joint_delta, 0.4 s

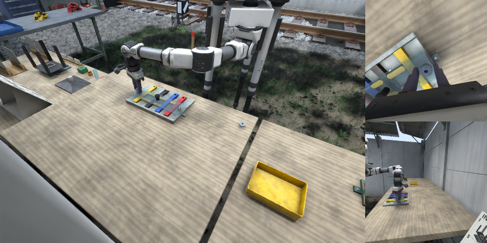R joints 34 98 95 82 82 86 -68, 396 -569 51, 0 0 -100, -73 -68 0, 37. Torso joints 625. Base. Camera 1218 -251 615, -72 -6 -70, -8 100 0

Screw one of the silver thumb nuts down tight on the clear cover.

R502519522498476483009500 B500500500
